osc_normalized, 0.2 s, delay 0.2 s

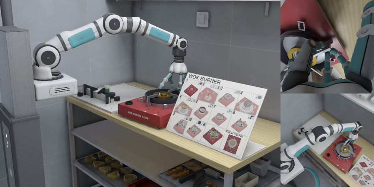R 748 -144 122, -6 -1 -100, 26 -97 0, 20, tips 0 -18 146, 110 -36 132, 10 14 146, -10 15 147, -110 -36 131. Base. Camera -443 -1584 626, 53 80 -28, 84 -55 -1

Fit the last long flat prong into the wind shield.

[-0.005, 0.015, 0.093, 0.000, 0.001, 0.014, 0.75, 0.000, 0.000, 0.000, 0.000, 0.000, 0.000, 0.000, 0.000, 0.000, 0.000, 0.000, 0.000, 0.000, 0.000, 0.000, 0.000, 0.000, 0.000]
